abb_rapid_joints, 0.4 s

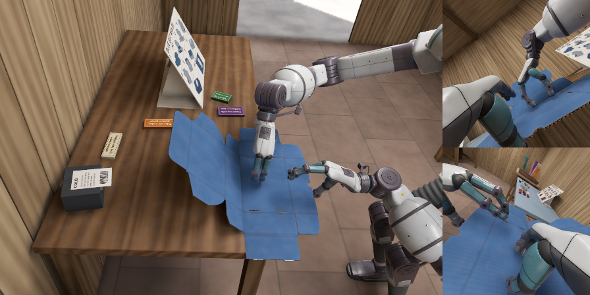R joints 76 36 -53 103 72 -70 -23, 686 -33 811, -1 -1 -100, 27 96 -1, 62, tips 21 17 153, 30 99 154, 6 100 154. L joints 28 32 -51 132 -62 -62 73, 561 49 822, 79 0 -62, -62 0 -79, 119, tips 22 14 152, 30 -128 154, 6 -130 155. Torso joints 412. Base. Camera 900 818 1673, -6 -74 -67, -100 2 7
T_ROB_R: MoveAbsJ [75.7,36.2,-53.3,103.0,72.5,-69.6,-23.5], vmax, fine, tool0;
T_ROB_R: g_MoveTo 61.7;
T_ROB_R: Set_thumb [21.1,17.2,153.0];
T_ROB_R: Set_index [30.0,98.9,154.3];
T_ROB_R: Set_middle [6.1,99.7,154.3];
T_ROB_L: MoveAbsJ [27.8,32.2,-50.8,131.9,-61.6,-61.9,72.8], vmax, fine, tool0;
T_ROB_L: g_MoveTo 119.0;
T_ROB_L: Set_thumb [21.9,13.6,151.8];
T_ROB_L: Set_index [29.8,-127.7,154.2];
T_ROB_L: Set_middle [6.1,-130.5,154.6];
Set_torso [412.4];
Set_base [0.0,0.0,0.0];

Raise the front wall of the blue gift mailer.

T_ROB_R: MoveAbsJ [74.5,35.9,-53.6,101.9,71.7,-68.2,-24.7], vmax, fine, tool0;
T_ROB_R: g_MoveTo 62.1;
T_ROB_R: Set_thumb [21.2,16.8,153.1];
T_ROB_R: Set_index [30.0,98.9,154.4];
T_ROB_R: Set_middle [6.1,99.6,154.3];
T_ROB_L: MoveAbsJ [29.7,27.0,-52.5,128.4,-66.9,-60.7,73.1], vmax, fine, tool0;
T_ROB_L: Set_index [29.8,-129.8,154.1];
T_ROB_L: Set_middle [6.1,-131.0,154.8];
Set_base [-0.2,-0.1,0.0];
